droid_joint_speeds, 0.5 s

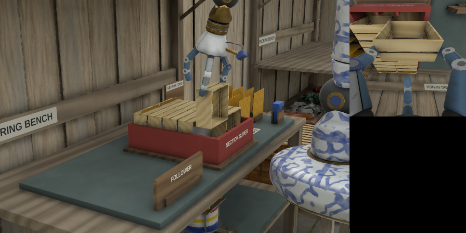R joints 2 -8 30 114 -7 59 -29, 406 154 1103, 29 -3 -96, 49 87 12, 105, tips 0 -68 146, 59 35 146, -38 22 146. Torso joints 506. Base. Camera -204 1318 1373, 50 -82 -27, -86 -51 -1

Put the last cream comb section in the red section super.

[0.01, 0.05, -0.02, 0.02, 0.01, -0.04, -0.03, 0.37, 0.000, 0.000, 0.000, 0.000, 0.000, 0.000, 0.000, 0.000, 0.000, 0.000, 0.000, 0.000, 0.000]
